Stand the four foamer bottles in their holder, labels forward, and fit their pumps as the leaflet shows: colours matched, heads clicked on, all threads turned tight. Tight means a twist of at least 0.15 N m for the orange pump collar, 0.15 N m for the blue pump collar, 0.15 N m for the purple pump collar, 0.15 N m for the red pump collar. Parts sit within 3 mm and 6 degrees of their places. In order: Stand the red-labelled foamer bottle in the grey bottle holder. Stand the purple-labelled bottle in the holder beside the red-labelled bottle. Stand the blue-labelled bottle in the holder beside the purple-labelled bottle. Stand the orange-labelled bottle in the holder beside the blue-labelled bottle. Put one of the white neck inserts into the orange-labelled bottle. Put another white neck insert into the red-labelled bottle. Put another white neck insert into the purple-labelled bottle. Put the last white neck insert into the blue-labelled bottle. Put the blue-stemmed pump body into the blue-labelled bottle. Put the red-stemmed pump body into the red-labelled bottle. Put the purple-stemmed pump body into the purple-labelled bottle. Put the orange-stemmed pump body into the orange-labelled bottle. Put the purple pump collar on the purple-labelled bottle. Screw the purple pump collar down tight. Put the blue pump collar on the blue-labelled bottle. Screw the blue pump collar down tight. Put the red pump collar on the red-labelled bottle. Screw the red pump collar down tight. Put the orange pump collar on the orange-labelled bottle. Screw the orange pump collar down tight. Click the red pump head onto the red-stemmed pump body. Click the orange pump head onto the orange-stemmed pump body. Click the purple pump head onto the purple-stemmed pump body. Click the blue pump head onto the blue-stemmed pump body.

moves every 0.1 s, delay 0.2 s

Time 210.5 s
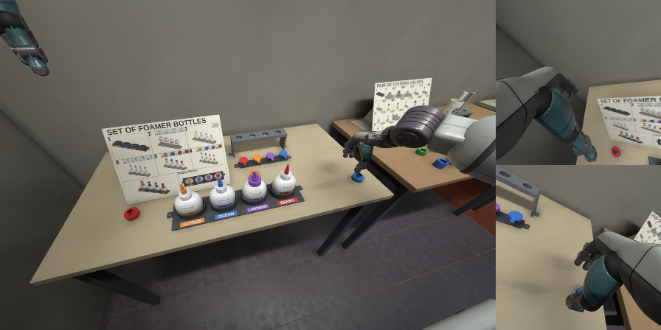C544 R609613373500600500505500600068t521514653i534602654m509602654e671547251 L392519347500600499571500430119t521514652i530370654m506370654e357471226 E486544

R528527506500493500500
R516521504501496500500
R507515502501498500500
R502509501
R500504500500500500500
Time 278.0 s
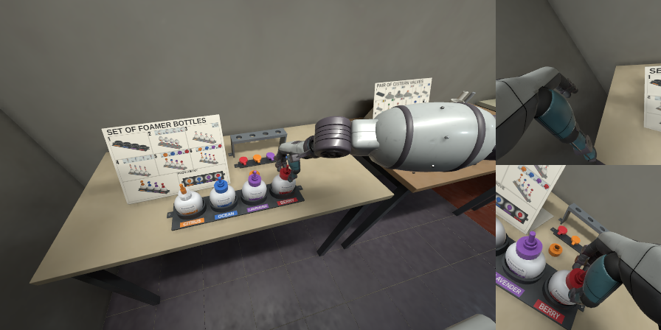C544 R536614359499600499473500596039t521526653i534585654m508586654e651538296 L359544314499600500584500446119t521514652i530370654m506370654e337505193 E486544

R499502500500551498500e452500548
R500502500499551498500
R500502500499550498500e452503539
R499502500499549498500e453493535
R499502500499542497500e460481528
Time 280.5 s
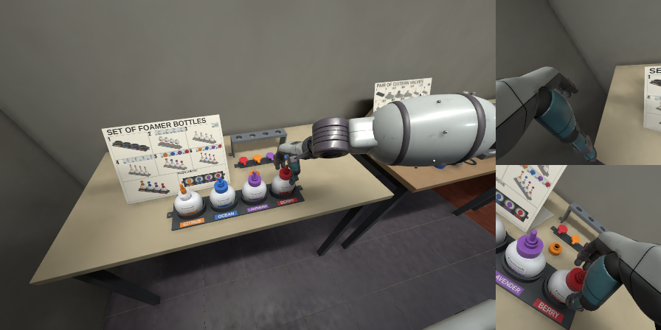C544 R536614359502600500459501591067t521514653i534601655m508601655e651529296 L359544314500600500584500446119t521514652i530370654m506370654e337505193 E486544

R500499501499469502500
R500501501500471502500
R500500501500471501500e499507503
R500500501499470501500e497515506 Le500500500
R499500501499469501500e495519509
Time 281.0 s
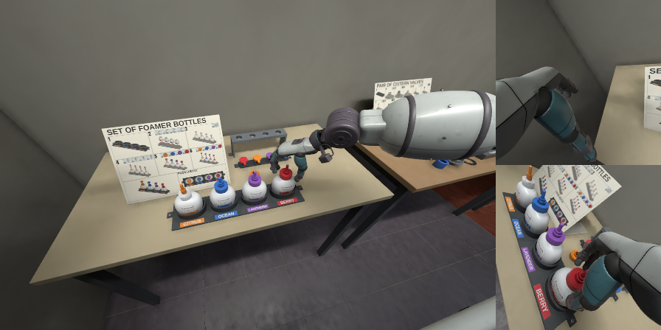C544 R536614359500600501416499555067t522514653i534601655m508601655e654529291 L359544314499600500584500446119t521514652i530370654m506370654e337505193 E486544

R499500501499469501500e492517513 Le499501500
R500501500499465500500
R500500500499460500500
R499501500499456500500t500504500i500497500m501497500
R499500501499453500500t500503500i500499500m501499500e469501536
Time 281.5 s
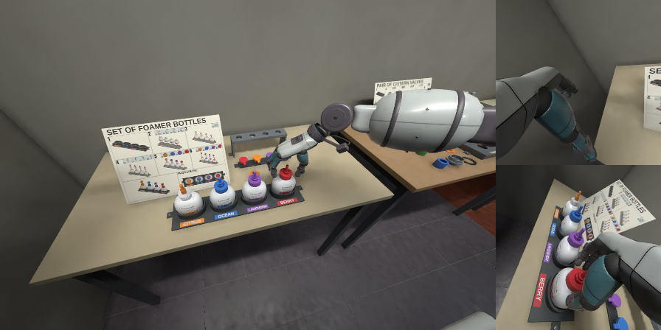C544 R536614359499600502400499503067t522514653i534601655m508601655e651537297 L359544314499600500584501446119t521514652i530370654m506370654e337505193 E486544

R499500501498456500500t500508499i499497500m500497499
R499500500498466499500t500502500i500498500m500498500
R500500500499479499500t500504500i500495500m500495500
Rt500503500i500495500m500495500
R501500499499497499500t500504500i500495500m500495500
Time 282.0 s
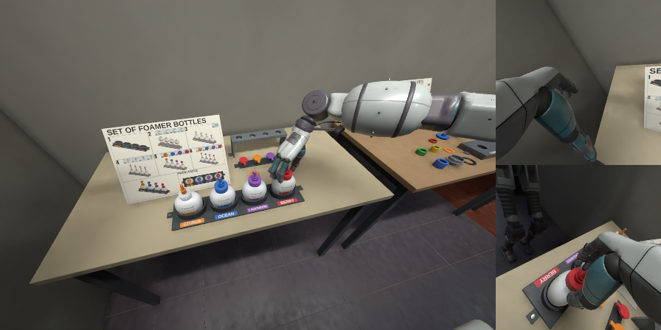C544 R535614359497600501423499436058t522520653i533598655m509598654e638538311 L359544314499600500584500446119t521514652i530370654m506370654e337505193 E486544

Rt500504500i500495500m500495500
Rt500503500i500495500m500495500
Rt500504500i500495500m500495500
Ri500495500m500495500
Rt499499500i500495500m500499500
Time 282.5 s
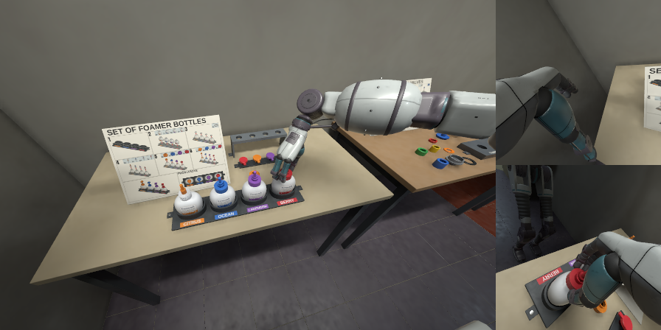C544 R535614359498600500429499429046t522524653i534591655m509591654e636538313 L359544314499600500584500446119t521514652i530370654m506370654e337505193 E486544

R500500500t500505499i500497499m500498499
Rt501515497i499495498m500494498
Rt502524495i499491498m499490497
Rt502524495i499490498m499490497
Ri499488498m499488497
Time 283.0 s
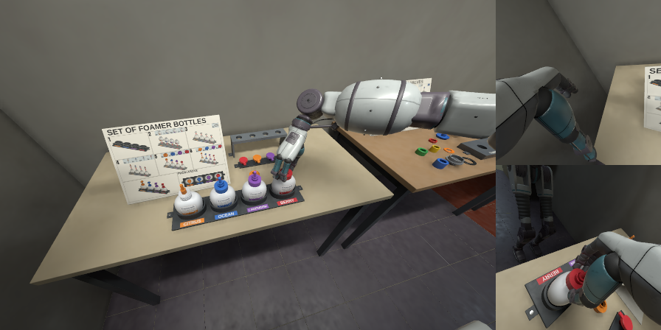C544 R535614359498600500429499429042t522525653i534587654m509588654e636538314 L359544314499600500584500446119t521514652i530370654m506370654e337505193 E486544

hold
hold
Ri498488497
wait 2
R500501500500503500500
R500501500500507500500e504497496
R501502500500518500500
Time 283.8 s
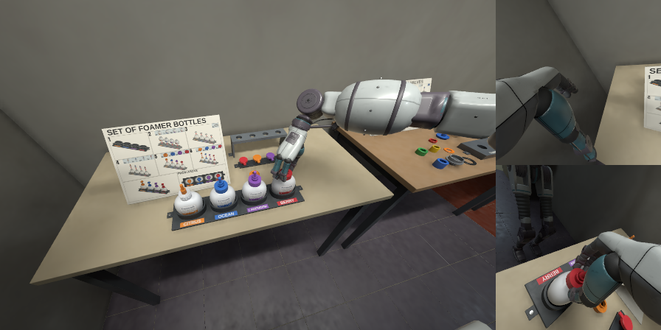C544 R535614359498600500429499429040t522527653i534587655m508587655e636538313 L359544314499600500584500446119t521514652i530370654m506370654e337505193 E486544

R501502500501531500500
R501503500501541500500e528499470
R501502500501547500500
R501502500500546501500
R501502500501541501500
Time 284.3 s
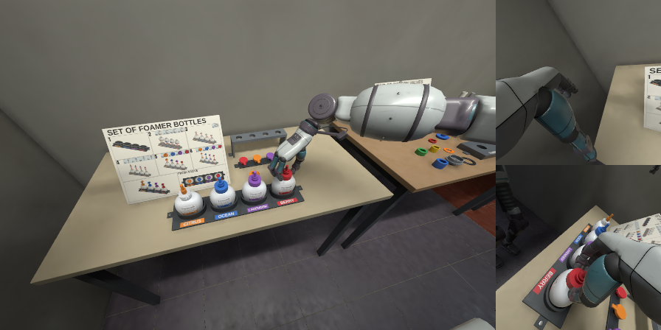C544 R535614360500600501405500469039t522527653i534586654m508587654e643538306 L359544314500600500584500446119t521514652i530370654m506370654e337506194 E486544

R500502500501537501500e517496477
R500502500501535500500
R500502500501533500500
R500502500501532500500
R500503500501532500500t501523494
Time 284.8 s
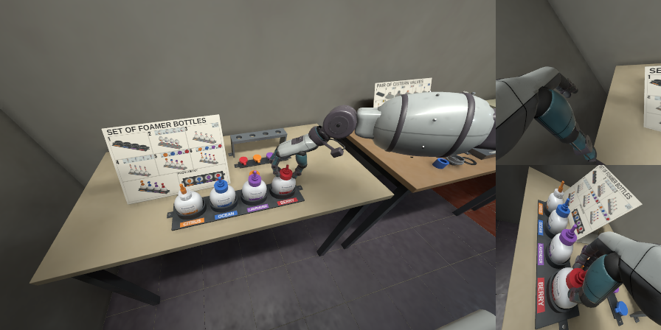C544 R536614359500600500407500536039t522527653i534586654m508587654e653536293 L359544314500600500584500446119t521514652i530370654m506370654e337505193 E486544

R500503500500532500500
R500502500500532500500
R500502500501534499500
R500502500501538499500
R500502500501541499500e484499524
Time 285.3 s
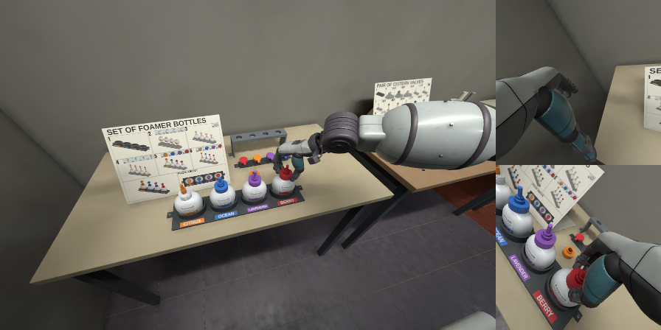C544 R536614359499600500440500580039t522527653i534586654m508587654e655537291 L359544314499600500584500446119t521514652i530370654m506370654e337505193 E486544

R500502500500545499500
R500502501500549499500
R499502501500550498500e460499547
R499502500500548498500
R499502500500543498500e456498541
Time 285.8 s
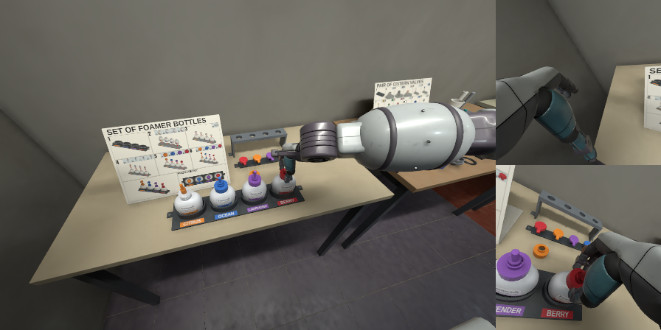C544 R536614359498600500512500599039t522527653i534586654m508587654e646538303 L359544314499600500584500446119t521514652i530370654m506370654e337505193 E486544

R500502500499539498500
R500502500499535498500
R499502500499534498500e468500525
R499502500499532498500e467485523
R500502500499531499500e467472520
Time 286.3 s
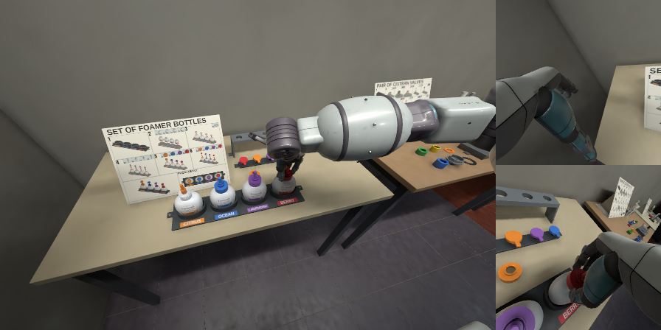C544 R536615359498600500573501568040t519527653i534586654m509587654e628538320 L359544314499600500584500446119t521514652i530370654m506370654e337505193 E486544

R500502499499525499500e475471514
R500501499499518499500e482477509
R500501500499509499500 Le500500500
Rt506523495m500488496e494494503
hold
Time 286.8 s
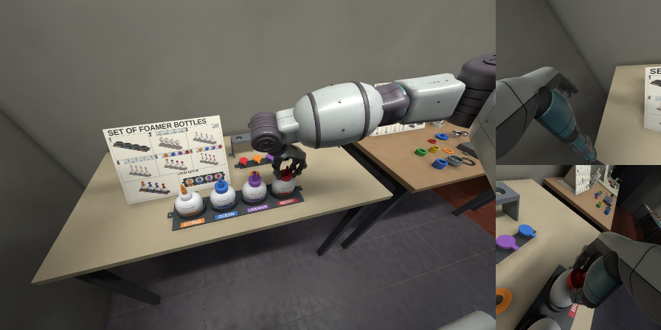C544 R536616359499600500595501532040t518527653i534586654m509588655e616529329 L358545314499600500584500446119t521514652i530370654m506370654e337506194 E486544

R500501500500501500500
hold
hold
R500501500500503500500t506524495
R500501500500506500500
